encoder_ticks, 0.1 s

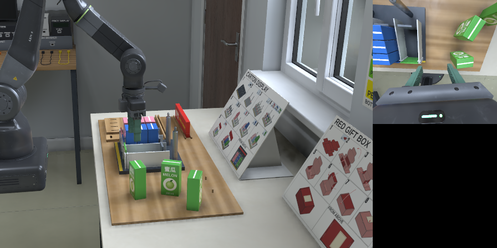R joints 6 29 103 1 48 -14, 449 -105 974, 0 1 -100, 13 -99 -1, 63. Torso joints 492. Base. Camera 285 -1617 1575, 20 92 -35, 98 -20 2
2117,2373,3222,2055,2595,1891,63,492,0,0,2048

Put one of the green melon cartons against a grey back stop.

2218,2406,3189,2047,2596,1762,63,492,0,0,2048
